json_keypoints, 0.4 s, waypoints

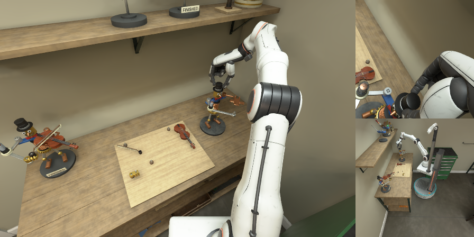R 768 -67 321, -2 -1 -100, 52 85 -2, 19, tips 21 37 177, 22 93 178, 10 63 98, -14 59 89, -31 57 80. Base. Head 0 45. Camera 24 156 803, 70 0 -71, 0 -100 0
{"arm": {"points": [770.0, -65.6, 440.6, 757.8, -84.0, 321.0, 778.2, -50.4, 320.2], "thumb": [21.5, 37.3, 176.6], "index": [21.8, 92.8, 177.7], "middle": [9.6, 63.1, 98.1], "ring": [-13.8, 58.5, 88.6], "little": [-30.7, 57.1, 79.9]}, "base": [0.0, 0.0, 0.000], "head": [-0.001, 0.787]}

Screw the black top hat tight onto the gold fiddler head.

{"arm": {"points": [768.7, -65.6, 441.5, 759.1, -80.8, 321.7, 776.2, -52.7, 321.3], "thumb": [-0.7, 44.1, 176.7], "index": [43.3, 86.7, 177.7], "middle": [9.5, 63.1, 97.3], "ring": [-13.8, 58.6, 88.1], "little": [-30.4, 57.2, 80.0]}, "base": [-1.3, 0.5, 0.000]}
